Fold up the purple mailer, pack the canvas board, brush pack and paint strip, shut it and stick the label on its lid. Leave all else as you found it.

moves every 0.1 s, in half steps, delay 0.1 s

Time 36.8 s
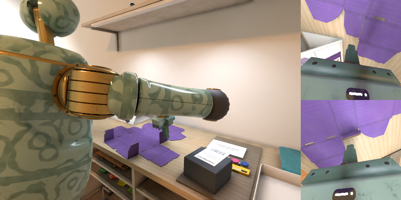C512 R519587430518597515573477564000e542526357 L463587491509596527425524438000e385534479

hold
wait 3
R496514505 L506514501
R495530511 L511526505
R495536511 L508532504
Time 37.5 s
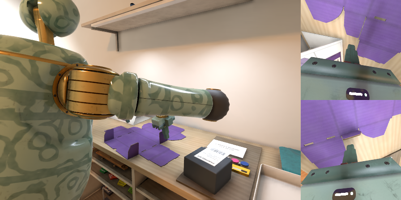C512 R519588431518597516573476564000e541527358 L463588491509596527425524438000e385535479

R493536507 L501532502
R495532503 L499532498
R495530503 L502528496
R491516511 L514518482
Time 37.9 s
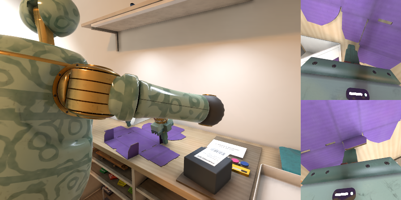C512 R518596432518597515573477564000e540532360 L464595492509596527425524438000e386538478

R483508517 L523510471
R486510518501500502500 L525502473
L515494487
L512482489495502496500
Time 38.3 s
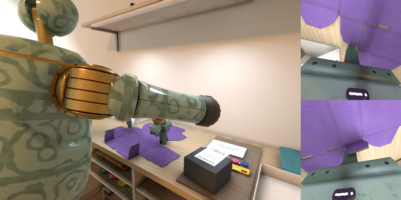C512 R516597434519597515573476564000e538532362 L466596489508596528425525438000e389539477

R493508507 L512468486493502493500
L516462481487502489500
L523460476485502486500
L532462465483502487500
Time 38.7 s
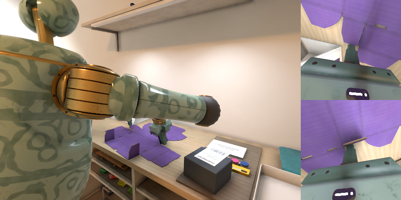C512 R517597434519597515573476564000e538532362 L467591488511596525426525438000e389537478

L541468454485500489500
L552490438
L559520431493502497500
L553558437
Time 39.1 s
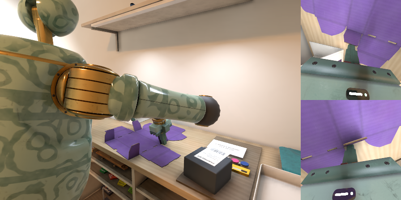C512 R517597434519597515573476564000e538532362 L474582481518597519428526435000e392533478

L536588457
L516586484
R495506503 L510534490
R502494496 L506496491
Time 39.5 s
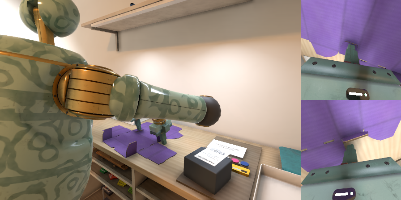C512 R516597434519597515573476564000e538532362 L483594471518597517427524436000e401540472

R507480483500500503500 L506472491
R491468457491500511500 L511446487
R465466434484500522500 L508436477
R448470424479500525500 L486464446491500509500
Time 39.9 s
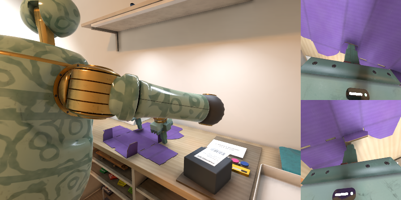C512 R515593428513599511574483565000e541529357 L484587469518597516427524436000e403535473

R442474423479500522500 L461498415481500518500
R436482421486500515500 L448514397477500524500
R435488419 L451514400479500525500
R432492419 L468508434486500518500
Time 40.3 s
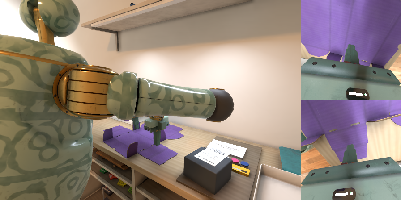C512 R504588415500600501575499566000e543526353 L478586454508599507426510434000e405534473

R436494425
R459496453
R482498481
L499500498
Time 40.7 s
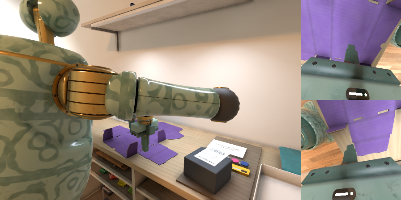C512 R493587401500600501575500566000e544525350 L474587446500600501425500434000e406533473

hold
R495500496 L502506499500500500540
R467504484 L515530497500500500540e510528486
R433508472 L525554494500498500540e519544474
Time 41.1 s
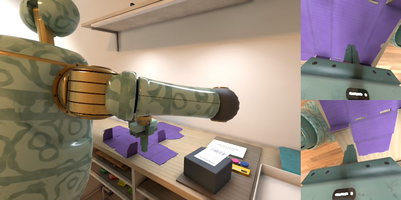C512 R492587400500600500575500566000e544524350 L474587446500600500425500434016e406533473

R417512466 L518558494500498500524
R416514472 L506546498
R426522504498498501500 L499526498
R441530535
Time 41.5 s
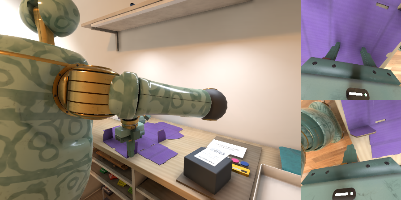C512 R476589394500600500575500566000e540527361 L478596445500600500426500433064e409540469

R474526539e474530539
R502516523 L499518498
R518504514
R519492516
